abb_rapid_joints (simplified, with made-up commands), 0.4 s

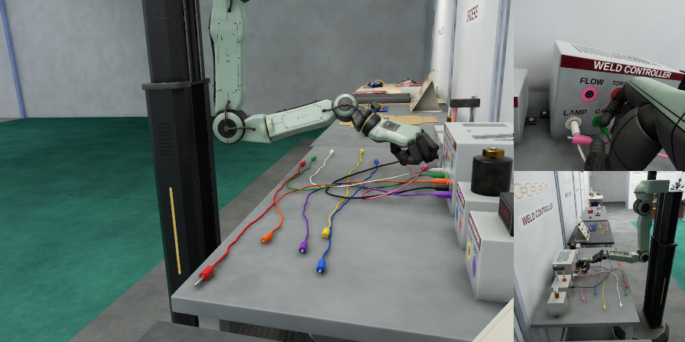R joints -3 -11 115 -24 -50 56, 582 -13 62, 47 15 -87, 72 -64 28, 10, tips 22 36 129, 23 78 130, 8 52 89, -14 49 80. Torso joints 687. Base. Camera 410 -1217 364, -23 94 -25, 97 23 -5
MoveAbsJ [-3.4,-11.3,115.1,-24.1,-50.2,56.4], v10, fine, tool0;
g_MoveTo 9.6;
Set_thumb [22.3,36.3,129.0];
Set_index [23.3,77.7,130.2];
Set_middle [7.7,52.2,89.2];
Set_ring [-13.5,48.9,79.6];
Set_torso [687.3];
Set_base [0.0,0.0,0.0];

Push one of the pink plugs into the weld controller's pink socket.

MoveAbsJ [-3.0,-11.0,110.4,-25.3,-45.6,58.3], v80, fine, tool0;
g_MoveTo 9.5;
Set_thumb [22.3,36.4,128.9];
Set_index [23.2,77.6,130.1];
Set_middle [7.5,52.1,88.5];
Set_ring [-13.5,48.9,79.7];
